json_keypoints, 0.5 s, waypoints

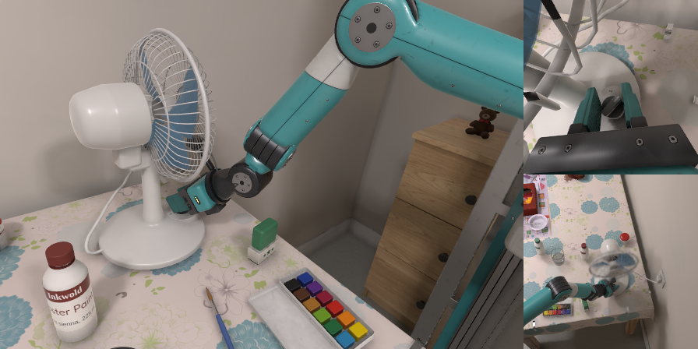R 503 -692 814, 37 -74 -56, -90 -45 0, 31. Camera 788 -164 1199, -62 -63 -46, -75 66 10
{"arm": {"points": [458.4, -603.1, 880.9, 525.5, -681.0, 814.1, 480.2, -703.6, 814.1]}}

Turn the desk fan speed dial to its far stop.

{"arm": {"points": [427.5, -626.3, 880.0, 510.6, -683.3, 814.1, 497.7, -698.6, 814.1]}}
